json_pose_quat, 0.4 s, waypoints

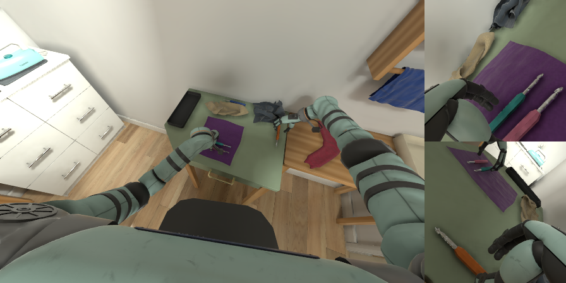R 581 -278 802, 0 0 -100, 20 98 0, 30, tips 13 18 105, 17 61 105, 4 60 105. L 467 55 788, 0 0 -100, -97 23 0, 59, tips 12 -4 104, 18 -76 105, 4 -76 105. Base. Camera 108 9 1398, 51 8 -85, 13 -99 -1
{"right": {"position": [0.581, -0.278, 0.802], "rotation": [0.002, -0.102, -0.995, -0.002], "gripper": 0.030, "thumb": [0.013, 0.018, 0.105], "index": [0.017, 0.061, 0.105], "middle": [0.004, 0.060, 0.105]}, "left": {"position": [0.467, 0.055, 0.788], "rotation": [0.000, -0.622, 0.783, 0.002], "gripper": 0.059, "thumb": [0.012, -0.004, 0.104], "index": [0.018, -0.076, 0.105], "middle": [0.004, -0.076, 0.105]}, "base": [0.000, 0.000, 0.000]}

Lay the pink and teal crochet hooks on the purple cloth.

{"right": {"position": [0.582, -0.279, 0.801], "thumb": [0.013, 0.017, 0.104], "index": [0.017, 0.060, 0.105]}, "left": {"position": [0.466, 0.055, 0.774], "rotation": [0.000, -0.621, 0.784, 0.001], "thumb": [0.012, -0.003, 0.104], "index": [0.018, -0.076, 0.106], "middle": [0.004, -0.075, 0.105]}}
